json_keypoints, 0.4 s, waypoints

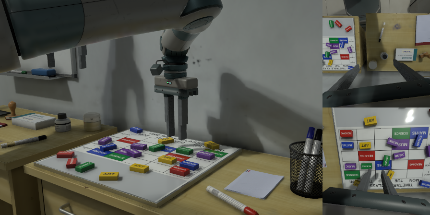R 702 -313 805, 0 0 -100, 31 95 0, 36. L 723 106 993, 0 0 -100, 0 100 0, 128. Base. Camera -201 -762 1107, 86 47 -22, 48 -88 -3
{"right": {"points": [701.9, -313.0, 924.8, 692.8, -340.1, 804.9, 710.5, -286.5, 804.7]}, "left": {"points": [723.8, 105.9, 1112.9, 723.4, 180.2, 993.1, 723.6, 32.2, 992.7]}, "base": [0.0, 0.0, 0.000]}

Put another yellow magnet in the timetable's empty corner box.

{"right": {"points": [734.6, -259.9, 914.6, 720.3, -284.5, 794.6, 750.1, -236.6, 794.5]}, "left": {"points": [724.1, 106.7, 1112.5, 723.6, 181.0, 992.7, 723.8, 33.0, 992.4]}, "base": [0.1, 0.0, 0.000]}
